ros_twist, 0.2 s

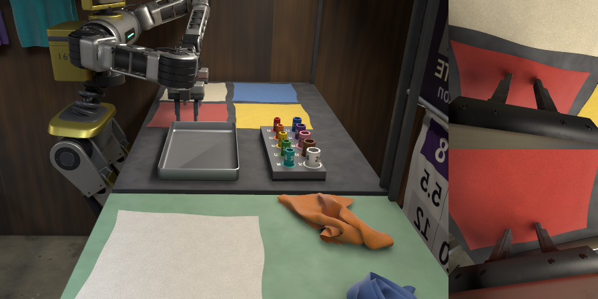R 296 -74 21, 1 0 -100, 100 0 1, 45. L 294 106 20, 0 0 -100, 100 0 0, 43. Base. Camera 465 -1351 507, -3 91 -42, 100 4 1

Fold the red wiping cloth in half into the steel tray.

right_twist: {linear: {x: 0.000, y: 0.000, z: -0.007}, angular: {x: 0.00, y: 0.00, z: 0.00}}
right_gripper: {position: 0.045}
left_twist: {linear: {x: 0.000, y: 0.000, z: -0.013}, angular: {x: 0.00, y: 0.00, z: 0.00}}
left_gripper: {position: 0.043}
cmd_vel: {linear: {x: 0.000, y: 0.000}, angular: {z: 0.00}}
